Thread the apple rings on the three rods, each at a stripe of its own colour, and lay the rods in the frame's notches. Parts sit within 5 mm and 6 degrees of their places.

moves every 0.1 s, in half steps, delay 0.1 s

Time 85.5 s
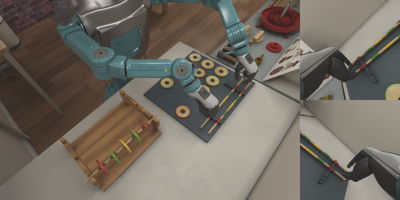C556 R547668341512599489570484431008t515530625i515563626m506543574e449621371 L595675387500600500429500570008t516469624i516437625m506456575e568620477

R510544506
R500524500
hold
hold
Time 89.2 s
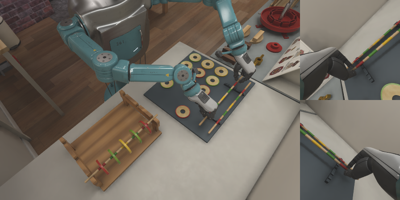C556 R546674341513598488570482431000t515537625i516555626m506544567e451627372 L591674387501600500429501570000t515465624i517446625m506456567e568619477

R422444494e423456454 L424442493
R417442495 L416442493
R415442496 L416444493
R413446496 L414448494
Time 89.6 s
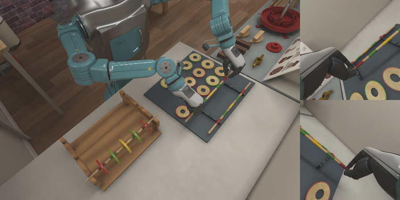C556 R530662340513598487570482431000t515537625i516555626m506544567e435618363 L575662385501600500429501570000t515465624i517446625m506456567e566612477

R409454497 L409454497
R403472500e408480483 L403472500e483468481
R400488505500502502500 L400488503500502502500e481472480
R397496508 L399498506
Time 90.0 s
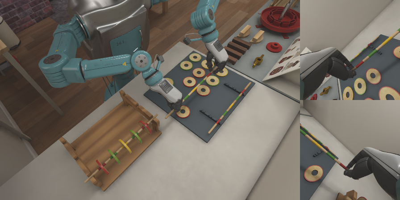C556 R510654340513598487570482431000t515537625i516555626m506544567e415613357 L555654385501600500429501570000t515465624i517446625m506456567e563606473

R397500508 L399500507
R397502508 L399500506
R397500506 L397500506
R399500506 L397500506e459480458
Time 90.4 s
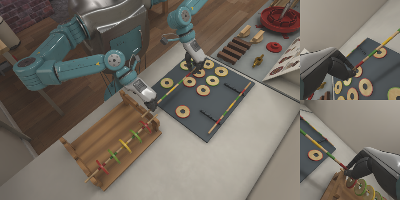C556 R488653341513598487569482430000t515537625i516555626m506544567e394613356 L534654386500600500429500571000t515465624i517446625m506456567e558602466

R400502501 L400502503
R408510487 L410510486
R421518471 L423516471
R442520464 L444518464t502496499
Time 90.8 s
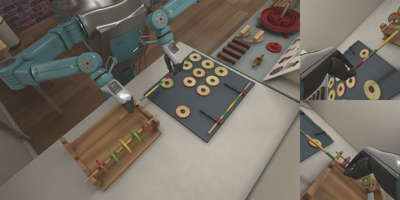C556 R467654340513598487569482430000t515537625i516555626m506544567e373617361 L513655385500600500429500571000t515465624i517446625m506456567e549599456

R464514469 L464514469500502500500
R483508481 L481508482
L494504493
R500500500
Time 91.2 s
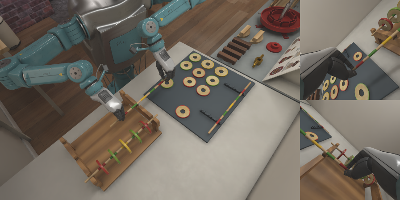C556 R461657334512598488570483430000t515537625i516555626m506544567e365621365 L506657380500600500430500571000t515465624i517446625m506456567e542601449

hold
hold
hold
R500510500 L500510500
R500522500 L502520500e502504500
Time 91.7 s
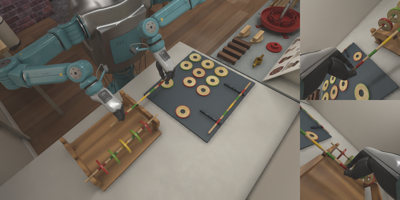C556 R461657335512598488569483430000t515537625i516555626m506544567e365621365 L506657380500600500430500571000t515465624i517446625m506456567e542601448

R500528500e498502500 L502526500e500504498
R500526500 L502522500
R500514502 L500512500
L500506500
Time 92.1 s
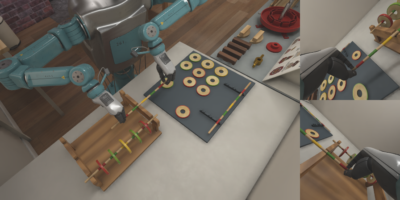C556 R461662335512598487570482430000t515537625i516555626m506544567e364622365 L507662380500600500430500571000t516465624i517446625m506456567e542602448

hold
hold
Lt500496499i500504499
Lt500499500i500501500
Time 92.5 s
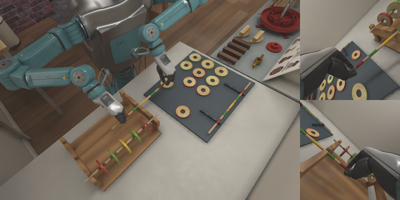C556 R461663335512598488569483430000t515537625i516555626m506544567e364622365 L507663380500600500430500571000t516465624i517446625m506456567e542603448

Lt500501500i500499500
Lt500501500
Lt501502500i500498500
Lt501503500i500497500
Lt500506500i499493500m500500501
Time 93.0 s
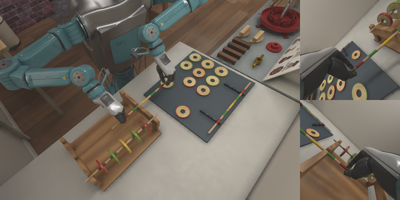C556 R461663335512598488570483430000t515537625i516555626m506544567e364622365 L507663380500600500430500571002t515467625i516444625m506456567e542603448

Lt500510500i499487500m500500502
L500500500502500500500t500514500i499483500m500499504
Lt500517500i499482500m500499504
Lt500518500i500482500
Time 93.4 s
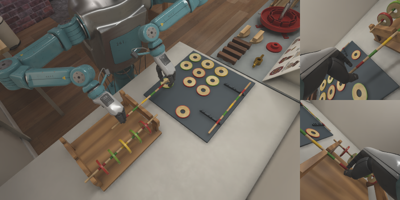C556 R461663335512598488569483430000t515537625i516555626m506544567e364622365 L507663380500600501430500571022t516479625i515429625m506456570e542603448

Lt500518500i500482500m500501504
Li500487500
Lt500506500
hold
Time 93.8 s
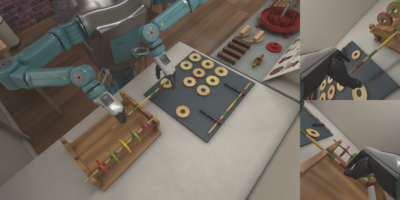C556 R461663335512598488570483430000t515537625i516555626m506544567e364622365 L507663380500600501430500571051t515499625i515408626m506457574e542603448

hold
L500496500
L500480500
R497500497 L501464498
R487500487502502501500 L512462481500496500500
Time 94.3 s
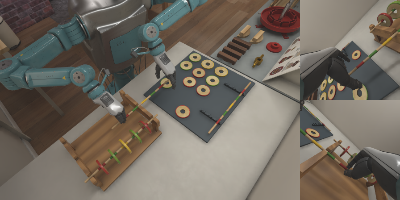C556 R461663335512598488569483430000t515537625i516555626m506544567e364622365 L507661380500600501430500571052t515499625i515407626m506457574e542602448

R473500472505502503500 L526472461500492500500
R459500456505500505500 L538496442500488500500
R448500445508500506500 L545524432500484498500
R438502437510500508500 L546552434498484499500e474538467
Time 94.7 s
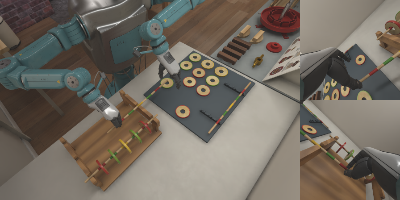C556 R455663329510599490569486429000t515537625i516555626m506544567e362622367 L512656372500600501426500567052t515499625i515407626m506457574e539602446

R435502433508500508500 L541568439498486499500e479554470
R438500437508500508500 L535570447498488499500e480572468
R443500444508500508500 L530568454498488500500e481580472
R456500455506500507500 L525554465e485566481
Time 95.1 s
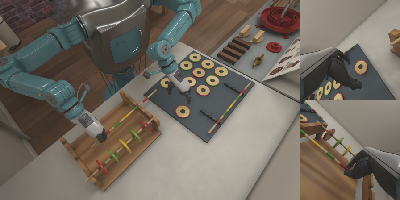C556 R442663316504600497570495429000t515537625i516555626m506544567e359623369 L520668359501600501419500559052t515499625i515407626m506457574e534613439

R468500469503500505500 L517540477500498498500e487550489
R484500483 L509522488
R494500493 L503510495
hold
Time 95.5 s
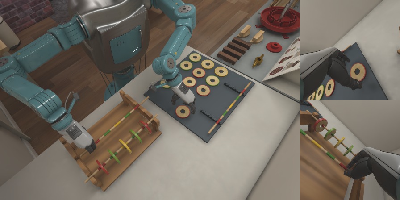C556 R435663309501600500570500429000t515537625i516555626m506544567e359623368 L524677354501600501417500556052t515499625i515407626m506457574e531624436

hold
L500512500
L500524500e502522500
L498528500e502528500
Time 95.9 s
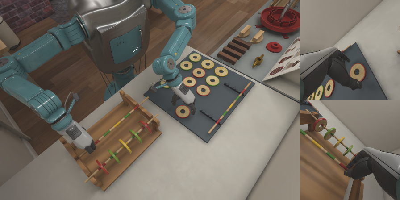C556 R434663309501600500570500429000t515537625i516555626m506544567e359623368 L525678354501600500417501556052t515499625i515407626m506457574e531625436

L500524500499500502500e505524503
L500514500
hold
hold
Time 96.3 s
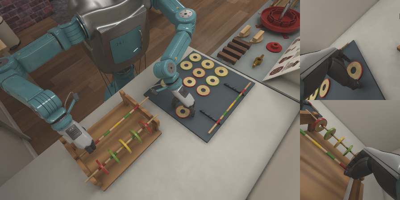C556 R434663309501600500570500429000t515537625i516555626m506544567e359623368 L525683354500600500417500556052t515499625i515407626m506457574e532629436

hold
hold
hold
L500502500t500497500i500504500
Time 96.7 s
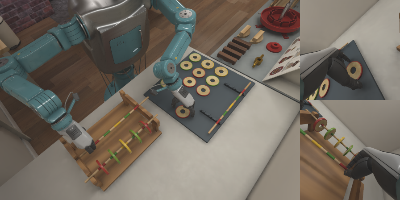C556 R434663309501600500570500429000t515537625i516555626m506544567e359623368 L524683354500600500417500556052t515499625i515407626m506457574e532629436

Lt500491500i500510500
Lt500490500i500511500
Lt500490500i500509500
Lt500502500i501500500
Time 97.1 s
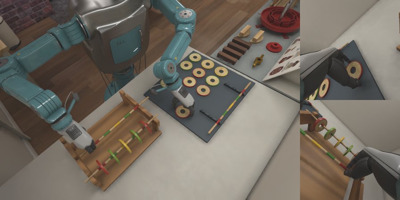C556 R434663309501600500570500429000t515537625i516555626m506544567e359623368 L524683354500600500417500556042t515493625i515415626m506457574e532629436

Lt500499500i500504500m500500499
Lt500498500m500500497
Lt500496500i500505500
L498492500498500500500t500496500m500500497
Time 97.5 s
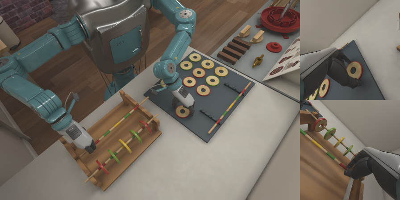C556 R434663309501600500570500429000t515537625i516555626m506544567e359623368 L524683354500600500417500556042t515493625i515416626m506457573e532629436

L497472503495500503500t500496500m500500497
L492454508488502511500t500495500m500500497
L481448517476506522500m500500497
L471450525464508531500i500505500m500500497
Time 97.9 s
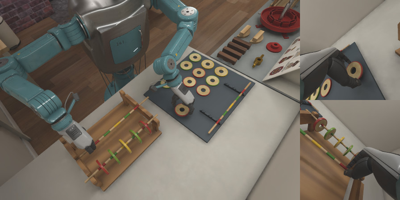C556 R434663309501600500570500429000t515537625i516555626m506544567e359623368 L523678354497600495418500557041t515493625i515417626m506456569e535627438

L462460532457508537500
L455470535455508537500
L450478539456508539500e560540564
L448482539456510539500
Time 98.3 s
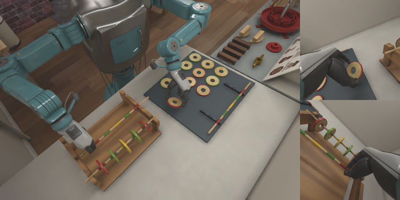C556 R435663309501600500570500429000t515537625i516555626m506544567e359623368 L515668359472590467421498562041t515493625i515417626m506456566e551631450

L446484540454510540500
L447486537455508537500
L448488531459508536500
L453496517464508531500e498572533
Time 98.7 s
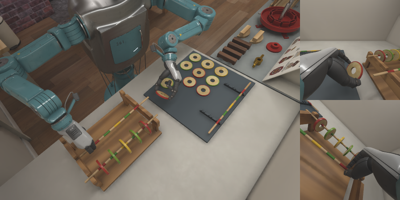C556 R435663309501600500570500429000t515537625i516555626m506544567e359623368 L502664367447564444426499567041t515493625i515417626m506456566e559644463

Rt500506498i501493497 L458506496473506523500e484562512
L467510483481504517500e479546499
Le487524497
L497502497
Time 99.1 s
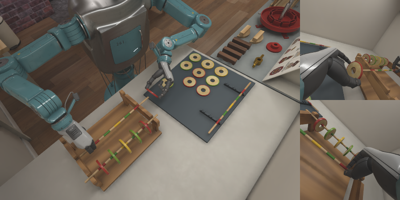C556 R435663309501600500570500429000t515537625i516555625m506544567e359623368 L493663367435540436429500571041t515493625i515417626m506456566e557657466

hold
hold
R498500500 L489502486495500503500
L478502474490500509500
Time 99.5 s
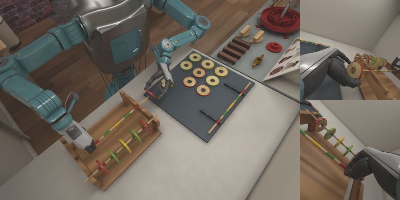C556 R435663309501600500570500429000t515536624i516555625m506544567e359623368 L493663366435539435430500571041t515493625i515417626m506456566e556658466

R498500500500500502500 L470504470489500513500
L471504474490500511500
L479496480494500508500
R500496500 L487484487497500503500e490494484
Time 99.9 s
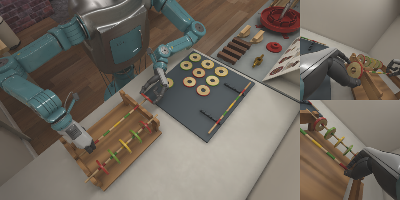C556 R434663309500600500570500429000t515537624i516555625m506544567e359623368 L487663361432530433430500571041t515493625i515417626m506456566e550665463

R500484500 L492474492e498480484
R500468500 L494466493e502476483
R500456500 L494456493503500497500e503464477
R502452500 L489452488508500492500e500450467
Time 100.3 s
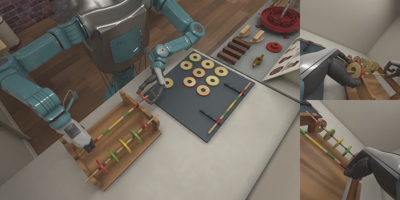C556 R434660309500600500570500429000t515537624i516555625m506544567e359622368 L485658358432528432430500571041t515493625i515417626m506456566e549662460

R500464502 L476460479513500487500e489438453
R500482500 L465478467518500481500
L453490456515500484500
R500502500 L444498447510500489500
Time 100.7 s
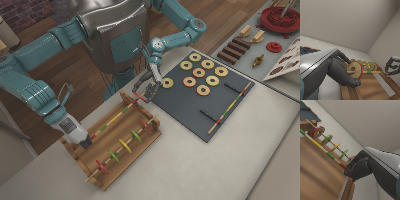C556 R434652309500600500570500429000t515536624i516555625m506544567e361620368 L480651354435540436430500571041t515493625i515417626m506456566e546650450

R500518500 L452516454506500492500e446484455
R500536500 L465534467506500492500e462482470
R500548500 L478546478508500492500e477478481
R498548500 L485548487510500489500e482472484
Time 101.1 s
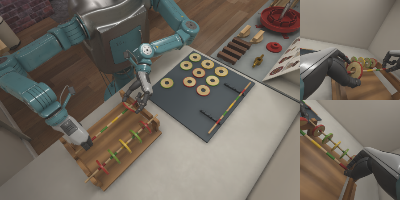C556 R434656309500600500570501429000t515537624i516555625m506544567e360621368 L471655345438548438430500571041t515493625i515417626m506456566e536646441

R498534500 L488534493515500484500e483456481
R500516500 L492518494518498481500e479450480
L495506497513500487500
hold
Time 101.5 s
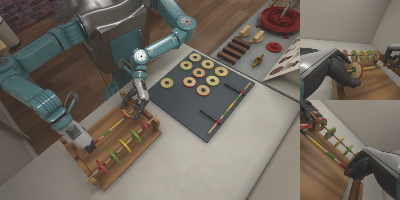C556 R434663309500600500570500429000t515537624i516555625m506544567e359623368 L468662343443560444430500571041t515493625i515417626m506456566e531638437

hold
hold
L500500500t500496500i501503500
Lt500499500i500501500
Lt500501500i500499500
